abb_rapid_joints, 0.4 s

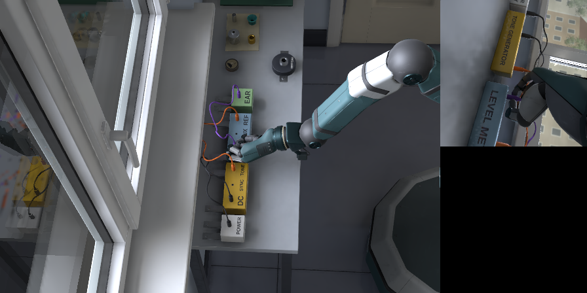R joints -12 39 114 -47 -62, 704 108 51, 78 -38 -49, 53 83 19, 3, tips 15 33 106, 19 58 107, 7 44 63. Torso joints 478. Camera 400 1032 1766, 17 -46 -87, -97 -22 -7
MoveAbsJ [-11.5,38.5,114.2,-46.7,-62.1], vmax, fine, tool0;
g_MoveTo 3.0;
Set_thumb [14.9,33.0,105.8];
Set_index [18.8,57.7,106.9];
Set_middle [6.8,44.3,62.8];
Set_torso [477.9];

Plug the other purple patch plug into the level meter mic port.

MoveAbsJ [-12.0,36.5,116.1,-46.5,-62.1], vmax, fine, tool0;
g_MoveTo 4.1;
Set_thumb [17.0,33.3,105.9];
Set_index [17.8,59.7,106.9];
Set_middle [6.8,43.3,68.8];
